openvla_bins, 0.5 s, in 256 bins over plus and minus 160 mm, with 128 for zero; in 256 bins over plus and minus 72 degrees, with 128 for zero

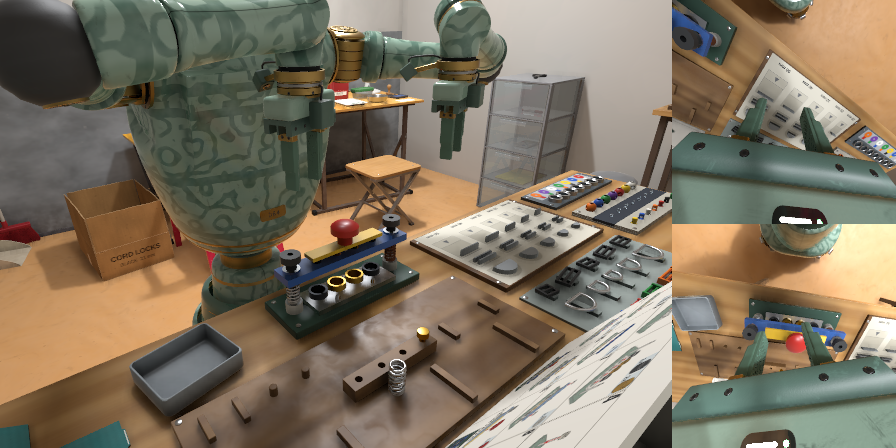R -48 -71 631, 1 91 42, 52 -37 77, 46. L 210 -138 767, 4 90 43, 51 -39 77, 46. Base. Camera 1199, -2 -90 -43

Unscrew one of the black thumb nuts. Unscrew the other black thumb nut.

122 163 109 129 227 174 107 82 169 94 131 226 174 107 128 128 128
